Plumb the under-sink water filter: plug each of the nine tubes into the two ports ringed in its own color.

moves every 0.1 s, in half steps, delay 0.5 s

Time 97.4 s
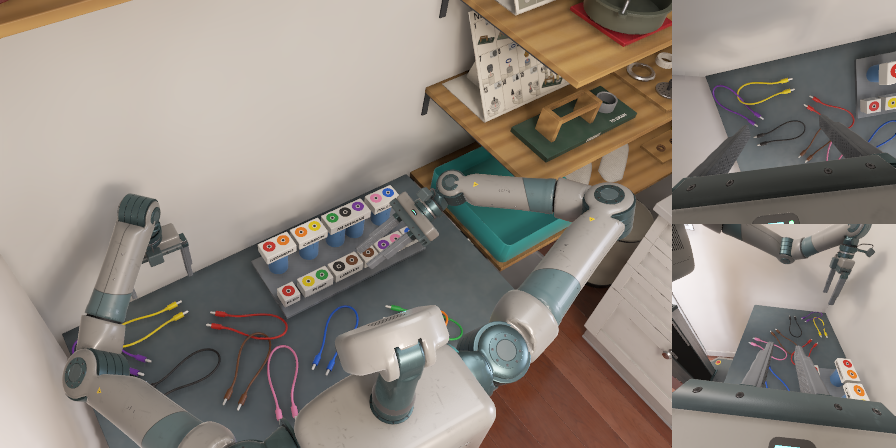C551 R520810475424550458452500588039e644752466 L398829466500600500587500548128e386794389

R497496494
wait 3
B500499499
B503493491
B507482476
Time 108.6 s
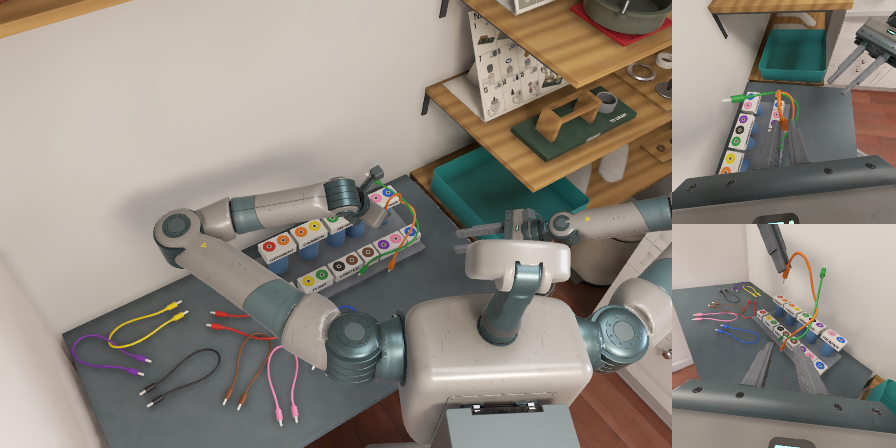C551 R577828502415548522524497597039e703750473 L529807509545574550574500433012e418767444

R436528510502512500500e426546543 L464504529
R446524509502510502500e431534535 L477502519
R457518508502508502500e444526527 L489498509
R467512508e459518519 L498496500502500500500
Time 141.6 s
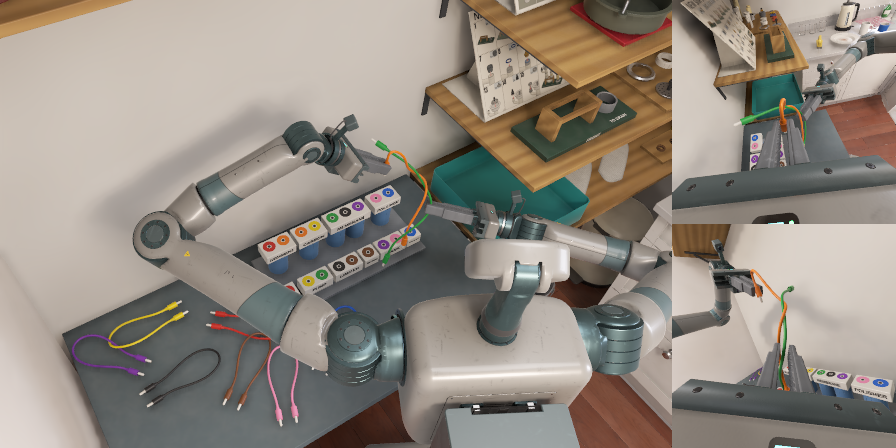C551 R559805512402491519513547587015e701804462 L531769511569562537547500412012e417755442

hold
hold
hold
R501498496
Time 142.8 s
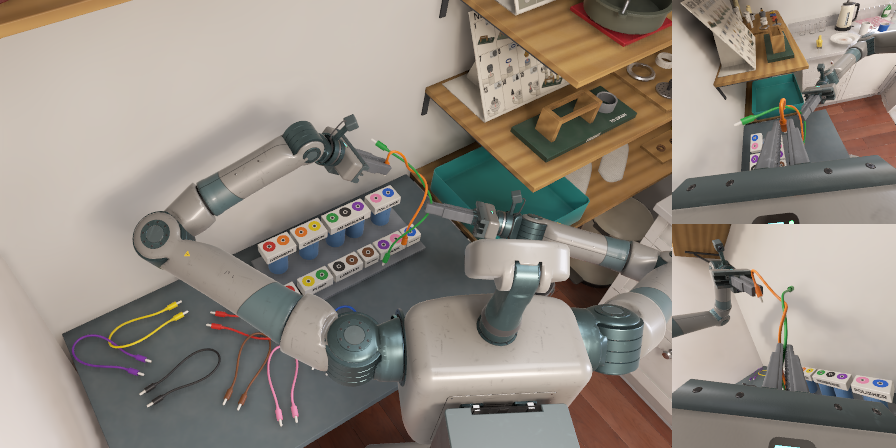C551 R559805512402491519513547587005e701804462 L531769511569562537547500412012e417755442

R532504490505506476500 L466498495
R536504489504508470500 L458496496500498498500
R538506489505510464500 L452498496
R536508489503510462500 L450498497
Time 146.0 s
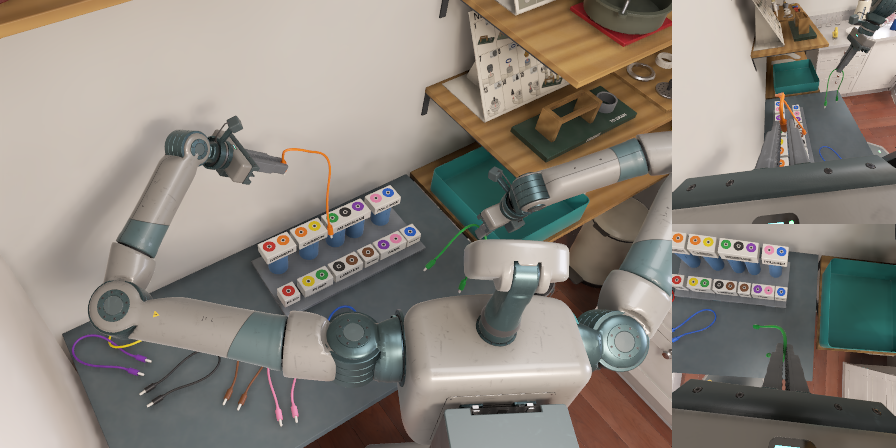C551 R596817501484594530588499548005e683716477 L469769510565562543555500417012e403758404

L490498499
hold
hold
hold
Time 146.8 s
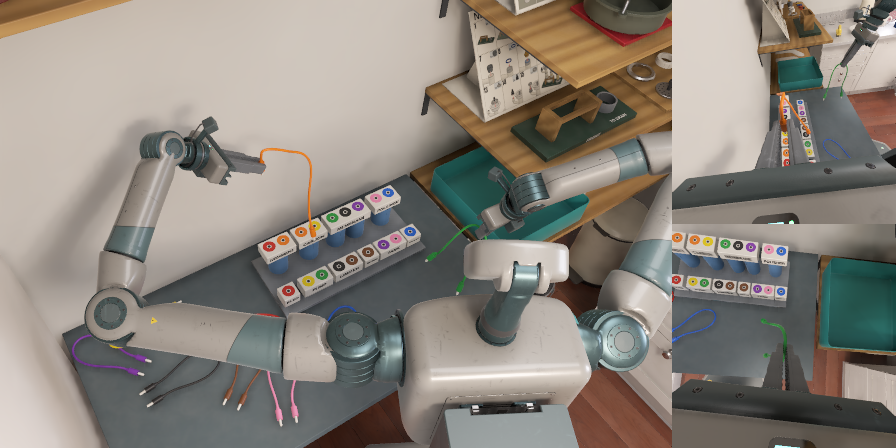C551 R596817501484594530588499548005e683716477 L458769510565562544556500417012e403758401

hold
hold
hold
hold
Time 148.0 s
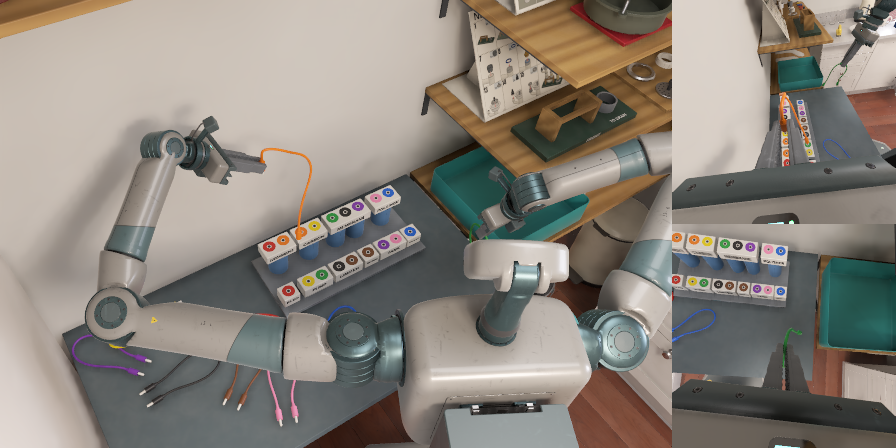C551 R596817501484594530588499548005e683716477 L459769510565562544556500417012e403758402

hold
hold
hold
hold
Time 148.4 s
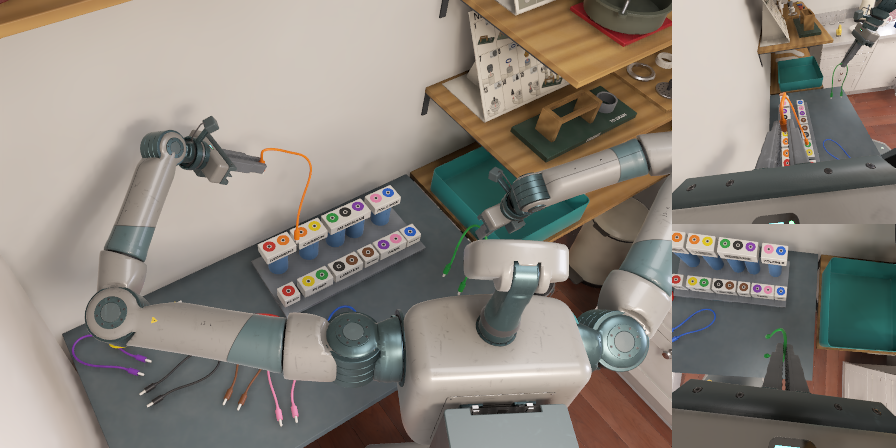C551 R596818501484594530588499548005e683716477 L459769510565562544556500417012e403758402

hold
hold
hold
hold
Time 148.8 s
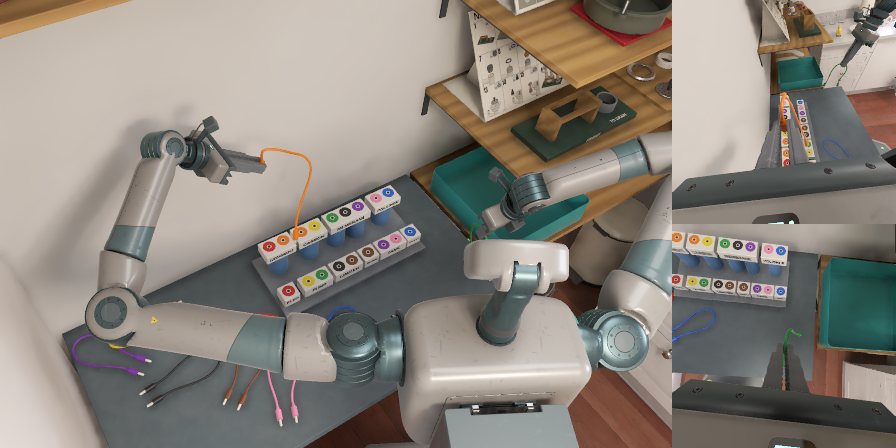C551 R596818501484594530588499548005e683716477 L459769510565562544556500417012e403758402

hold
hold
hold
hold
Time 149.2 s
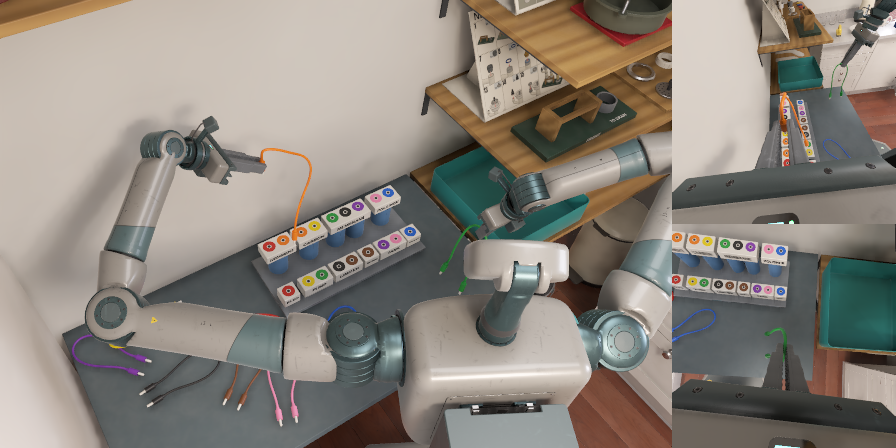C551 R596817501484594530588500548005e683716477 L459769510565562544556500417012e403758402

hold
hold
hold
hold
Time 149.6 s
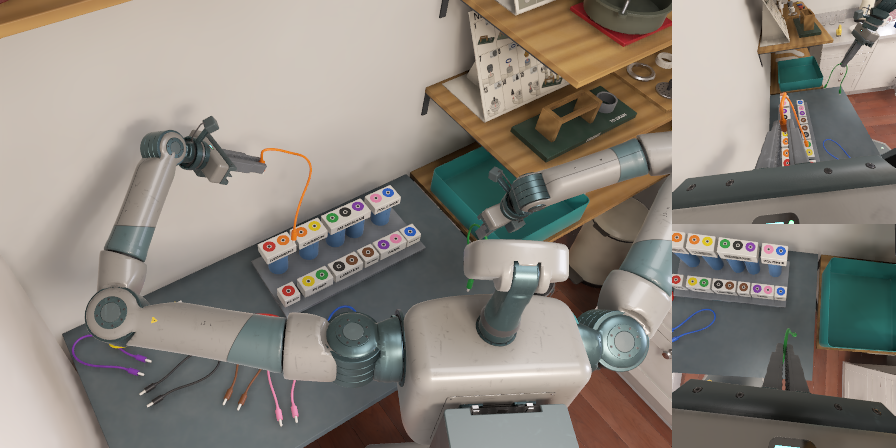C551 R596817501484594530588499548005e683716477 L459769510565562544556500417012e403758402

hold
hold
hold
hold
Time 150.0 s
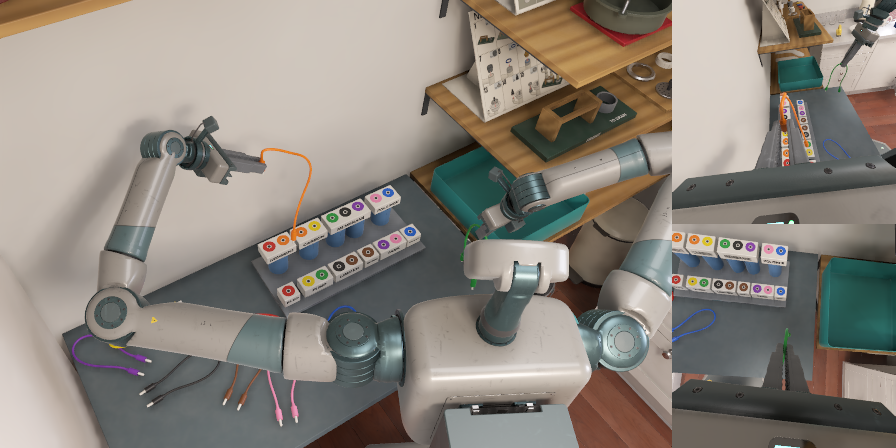C551 R596818501484594530588499548005e683716477 L459769510565562544556500417012e403758402

hold
hold
hold
hold
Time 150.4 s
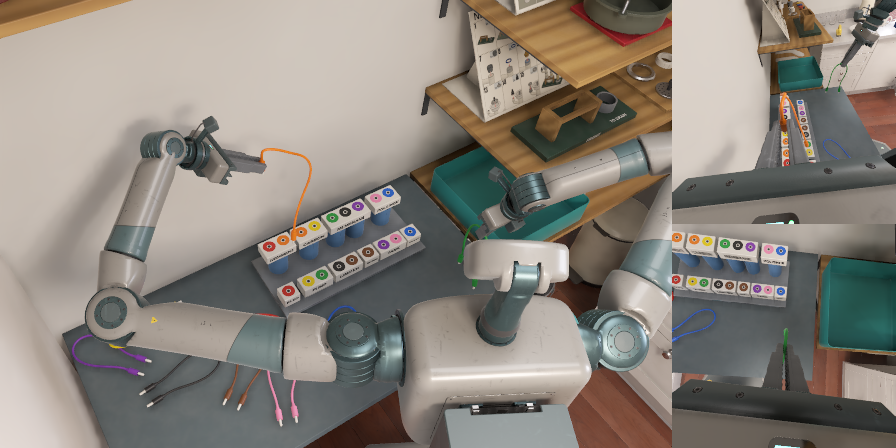C551 R596818501484594530588499548005e683716477 L459769510565562544556500417012e403758402

hold
hold
R500506500496500497500
R496514501493500495500
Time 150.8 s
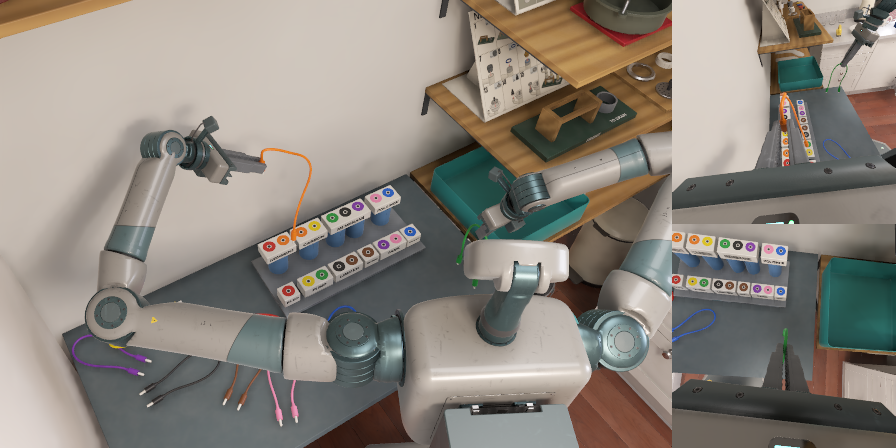C551 R596818501484594530588499548005e683716477 L459769510565562544556500417012e403758402

R491528505483500490500
R483538504476500487500
R463540491479500489500
R443536476487500494500e415508545
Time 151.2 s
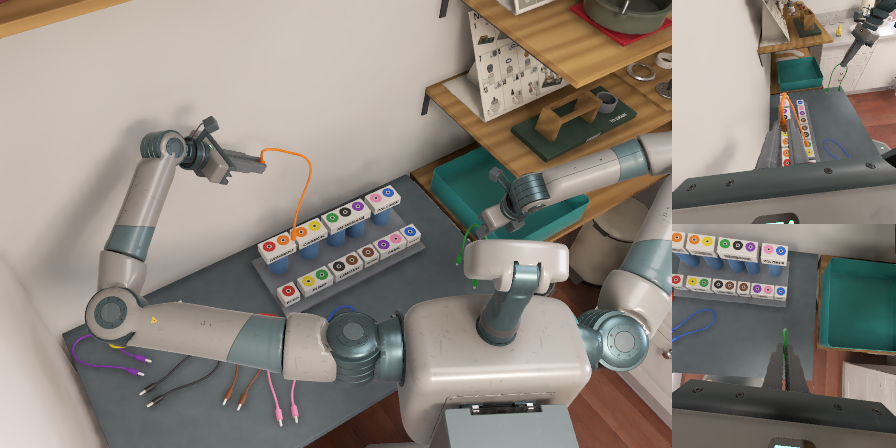C551 R596818501484594530588499548005e683716477 L459769510565562544556500417012e403758402

R428530462
R423528455
R422530451
R424534451
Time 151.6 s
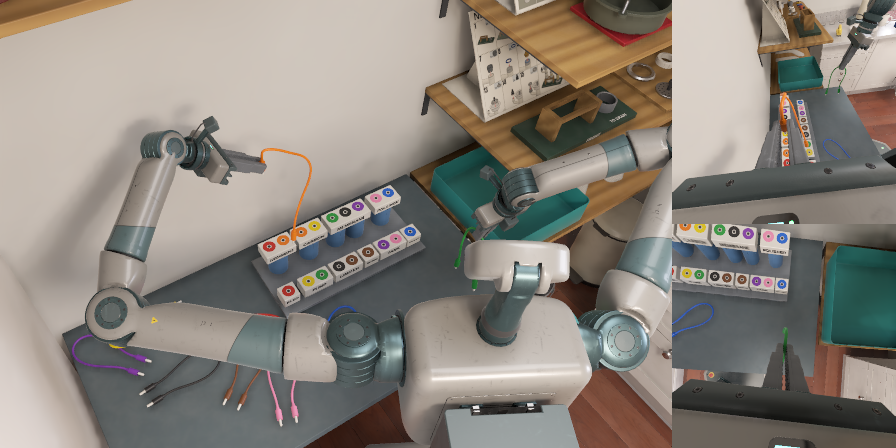C551 R593823502490598519588499548005e673718484 L459769510565562544556500417012e403758402

R425538454e401526531
R425542456e400530527
R427546458
R431552458
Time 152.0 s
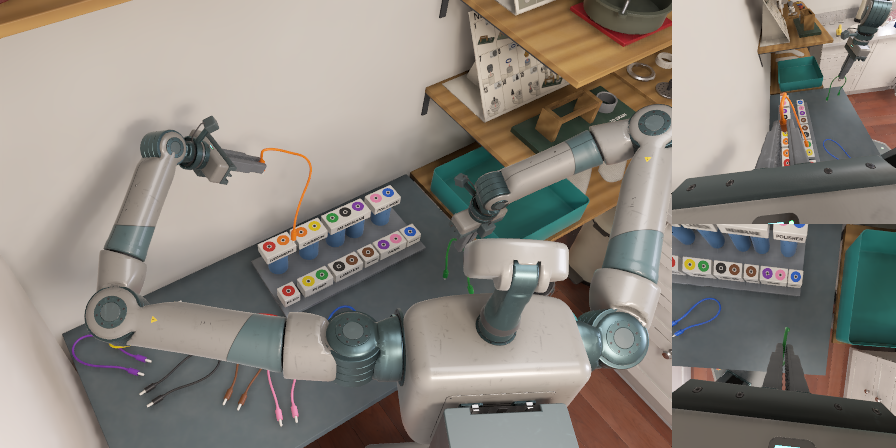C551 R580829496492598516588499548005e656719491 L458769510565562544556500417012e403758402

R435558461
R441564462
R446572465
R450576467e420570509
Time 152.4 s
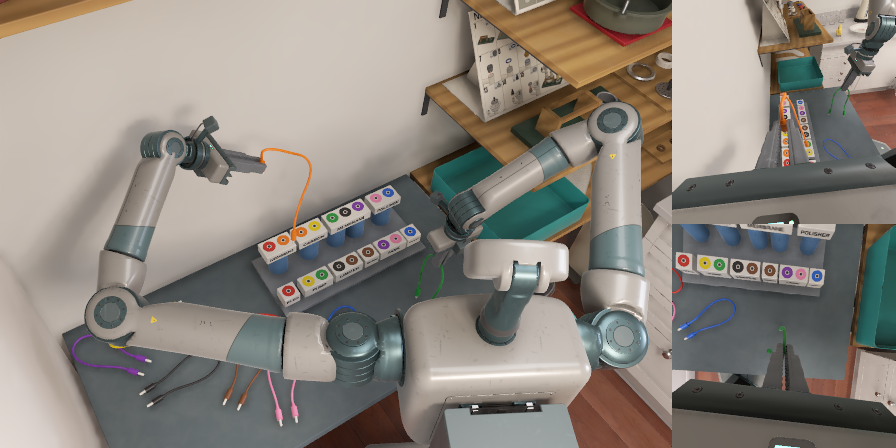C551 R566837488492598516588499548005e638725496 L459769510565562544556500417012e403759402

R455580472
R461582475
R468588480
R474590482e458582500
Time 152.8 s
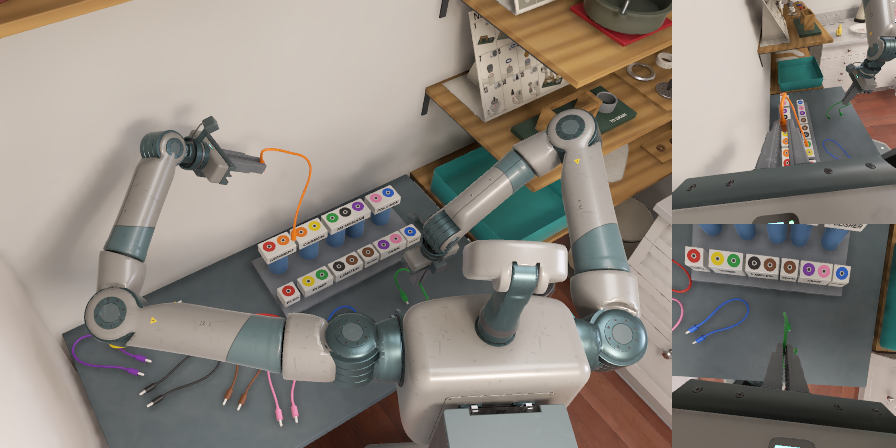C551 R554848481492598516588499548005e622736500 L458769510565562544556500417012e403759402

R482590487e462580497
R487588490e474578497
R493580493e492588497 Le500498502
R497566494e508586497
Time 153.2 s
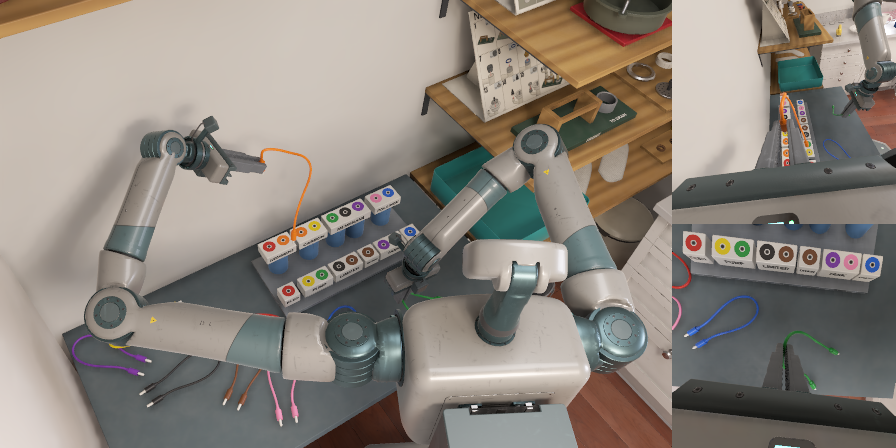C551 R545863477492599515588499548005e611750501 L458769510565562544556500417012e403758402

R501546496e514566498
R503532496e506544497
Re502520498
hold
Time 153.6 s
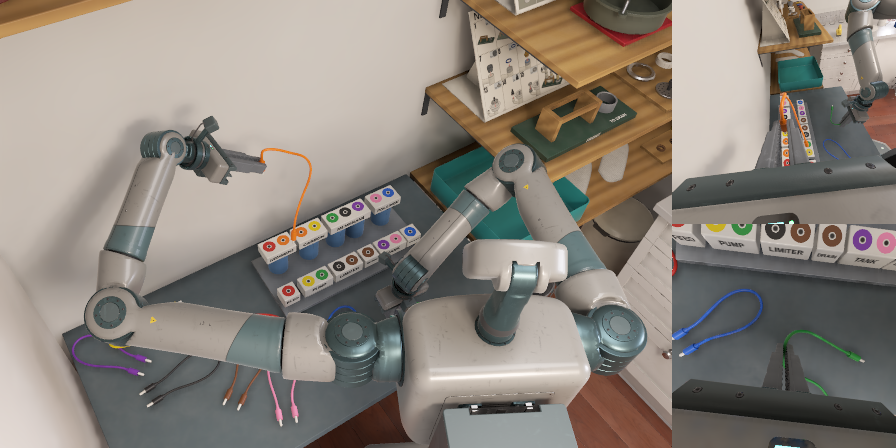C551 R542880475492598515588500548005e605765500 L458769510565562544556500417012e403759402

hold
hold
hold
R502500498500500500526
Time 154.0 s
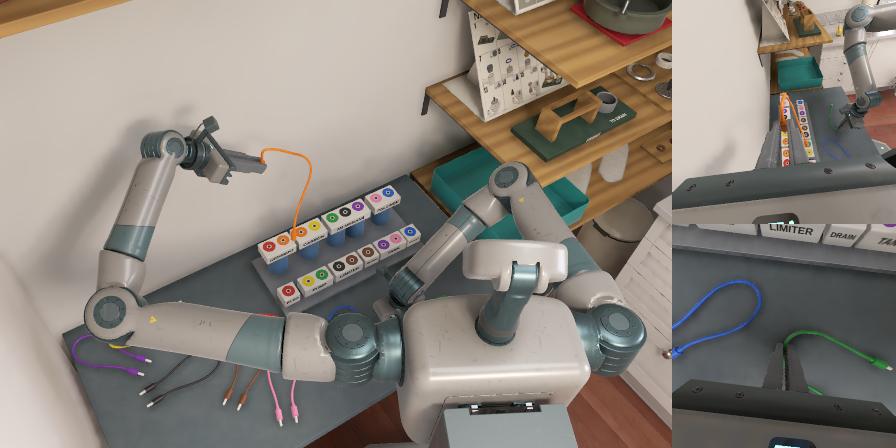C551 R541888474492598515588500548005e607774500 L459769510565562544556500417012e403758402

hold
hold
R502498498
hold
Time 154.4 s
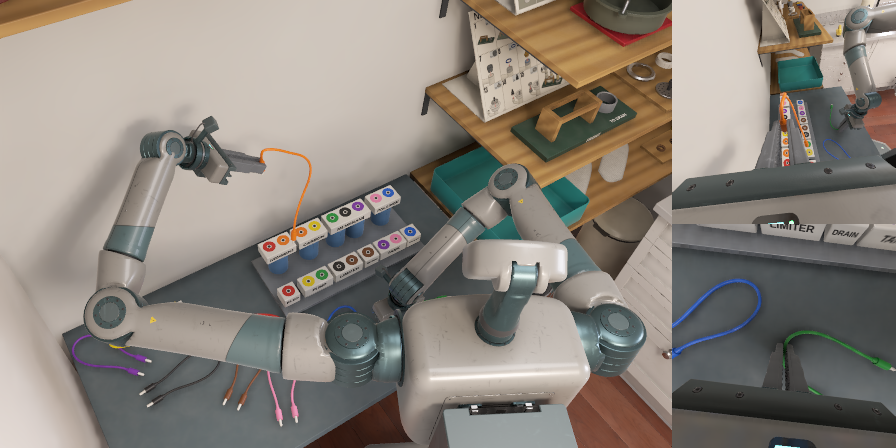C551 R541889474492598516588500548005e607774500 L458769510565562544556500417012e403758402

hold
hold
hold
R502490498
R503476496
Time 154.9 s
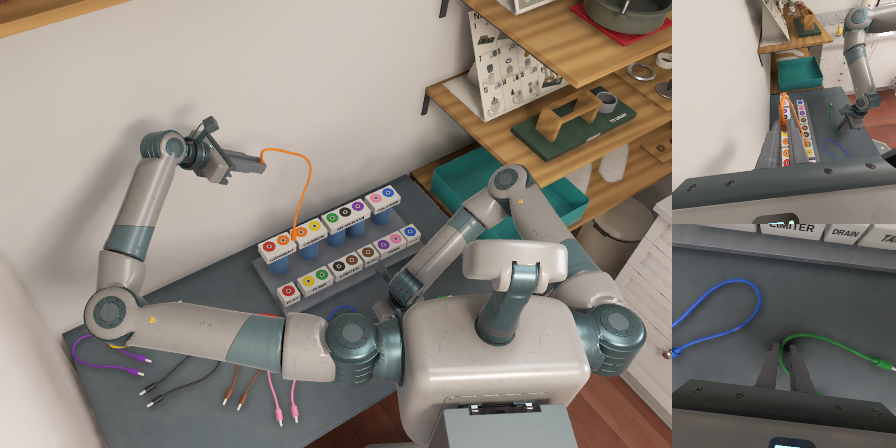C551 R541889474492598515588500548031e607774500 L458769510565562544556500417012e403758402

R505452495
R505422493
R505404493e505422507 Le501498504
R503402492
R503416496 L503496496
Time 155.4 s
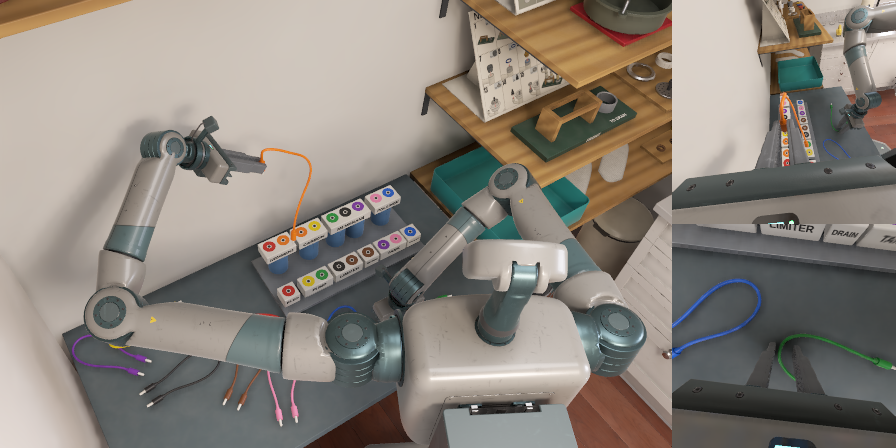C551 R541887474492598515588500548031e607773500 L459769510565562544556500417012e403758402

R500438498
R502462498
hold
hold
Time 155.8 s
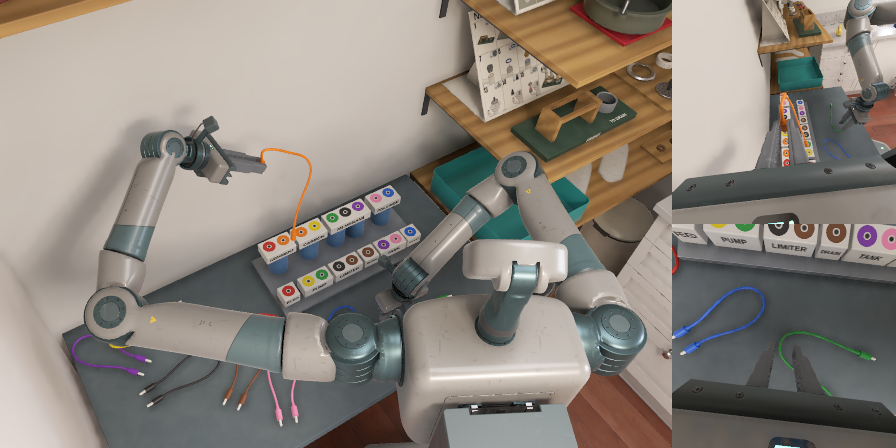C551 R542872473492598516588500548031e609761501 L459769510565562544556500417012e403758402

hold
hold
R498494498500500500508
R494488499502498502500
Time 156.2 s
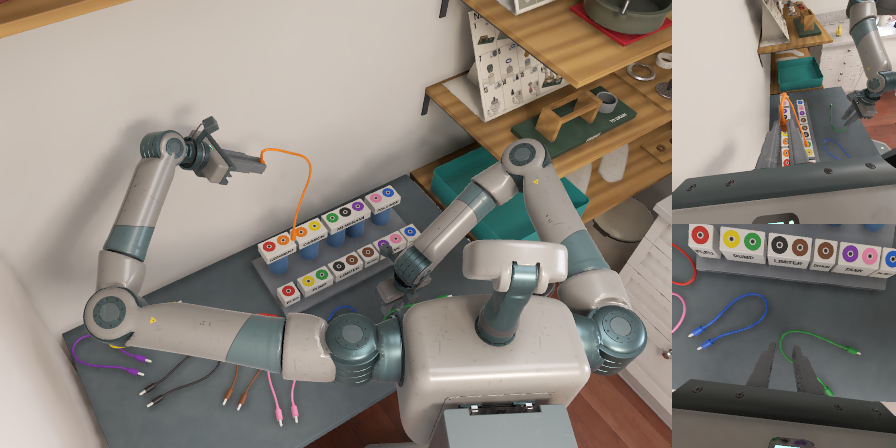C551 R542864473492598516588500548031e610755501 L459769510565562544556500417012e403758401

R486478502503498504500
R478470501507496507500
R467458502511496510500e479470493
R461450503515494512500e479466493
R453442506518494517500
R451440506520492519500
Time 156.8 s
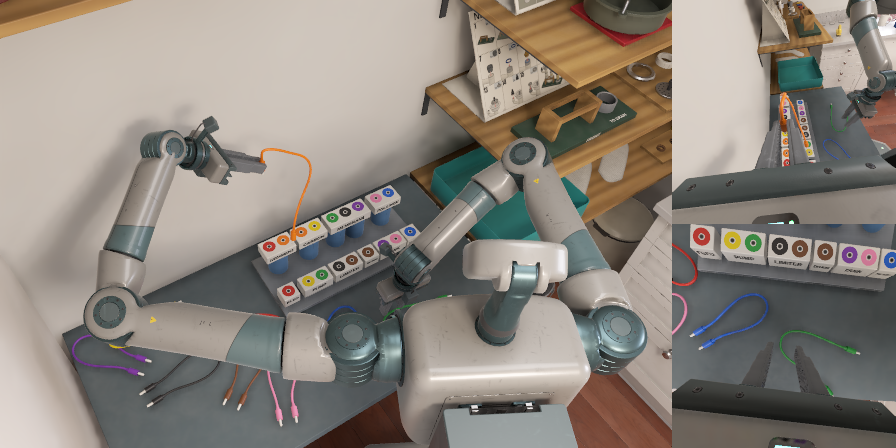C551 R541863473491598516587500549039e610754501 L459769510565562544556500417012e403758401

R449436507521492521500
R449436507523492523500
R449438507523492525500
R447438507523492527500e492486497
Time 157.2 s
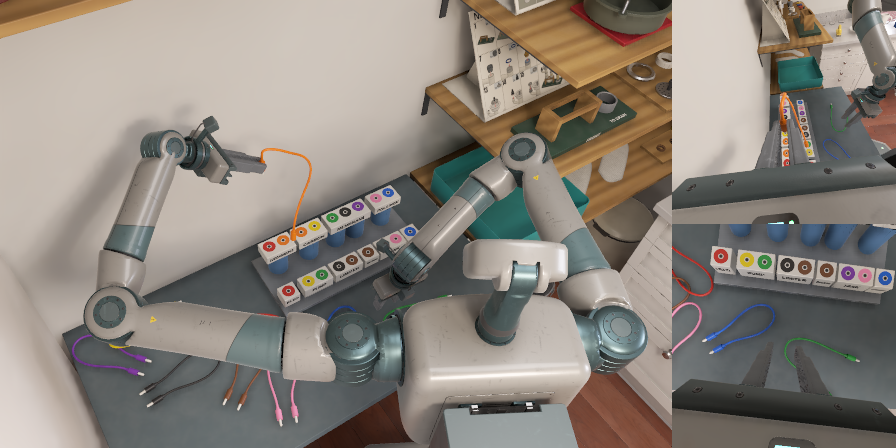C551 R535855474485596522586502551039e607748500 L458769510565562544556500417012e403757401

R446438509523492527500e492488497
R446438511523492527500e490494497
R444440511523492527500e490500499
R444440513521492527500e488502496
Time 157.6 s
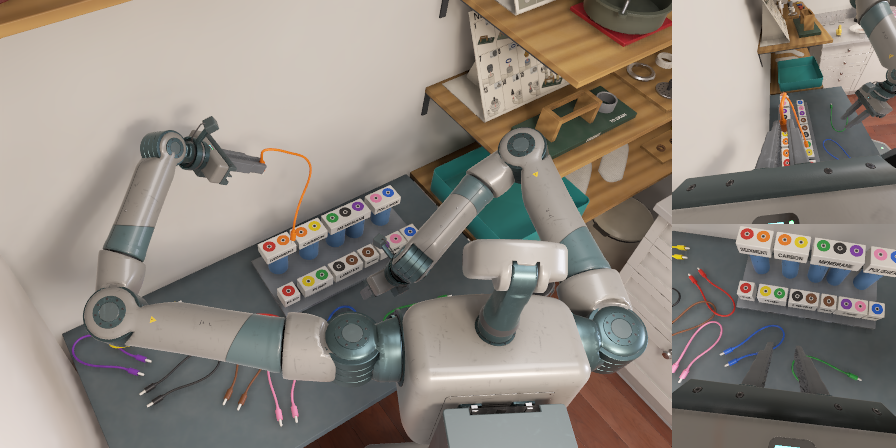C551 R525844476471590534583506556039e604745499 L459769510565562544556500417012e403757401

R444444515519494525500
R445448517517496522500
R449458517514496518500
R455466516510496515500e490506497
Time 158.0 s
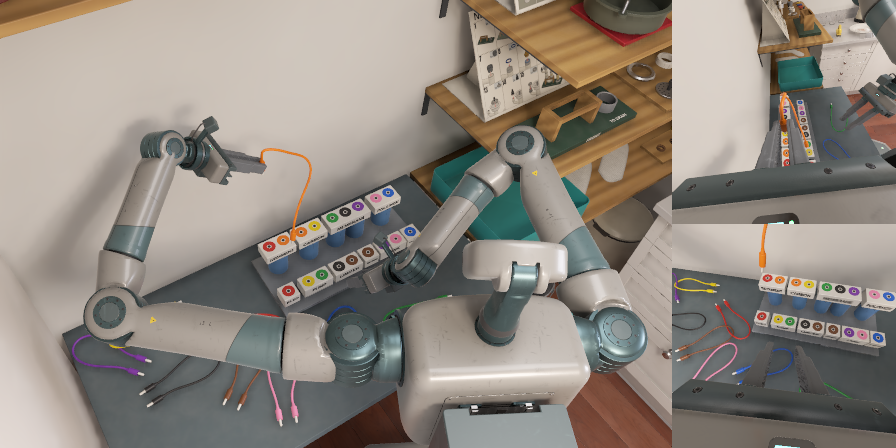C551 R515833478455578544578511561039e602743498 L458769510565562544556500417012e403757401

R463476517509498511500e492504499
R472486516507498509500e494506499
R480494511
R489498509501500504500
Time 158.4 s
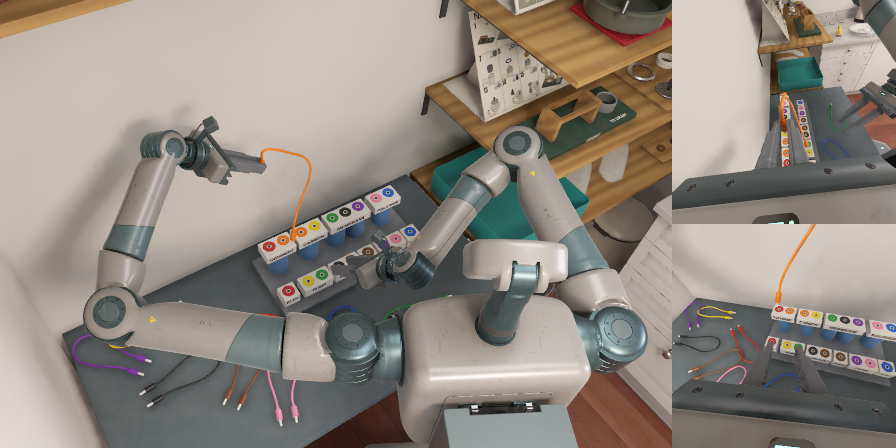C551 R504823481443565550574515566039e600744498 L459769510565562544556500417012e403757401

R496498503
hold
hold
hold
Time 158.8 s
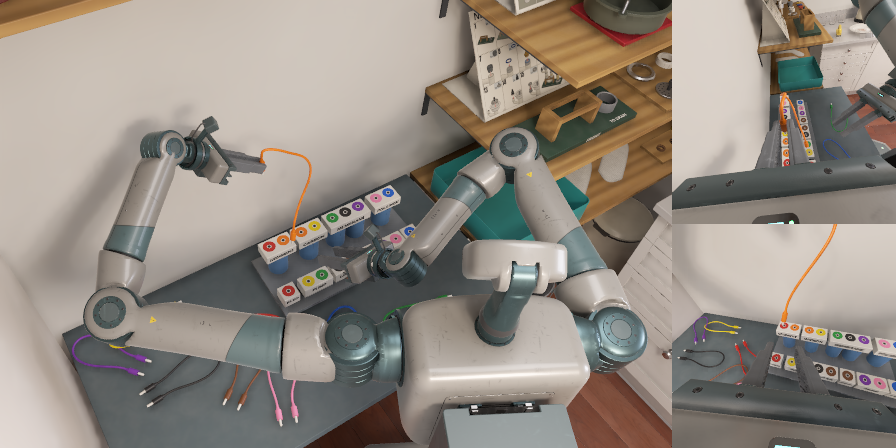C551 R497820484438559552572516567039e599744497 L458769510565562544556500417012e403758402

R495498505
R486498516
R469498532502500502500
R458500543e490504499
